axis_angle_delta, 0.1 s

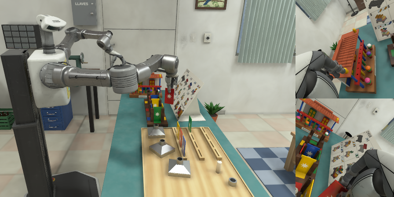R 701 -223 237, 6 8 -99, 58 81 10, 0, tips 17 42 134, 26 58 135, 7 56 136, -11 47 60. L 512 332 265, 0 0 -100, -97 -26 0, 104, tips 9 10 133, 25 -112 135, 6 -113 135, -11 -113 131. Base. Camera 153 -1310 649, 33 87 -36, 94 -34 1

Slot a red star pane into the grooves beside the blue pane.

right position: -1.6 4.2 0.5; rotation: 0.04 0.04 1.00 9.5; thumb: -0.1 1.6 -0.6; index: -0.1 -0.6 -0.2; middle: -0.1 -0.8 -0.4; ring: 0.0 0.0 0.0
left position: 0.0 0.0 0.0
base: 0.0 0.0 0.0
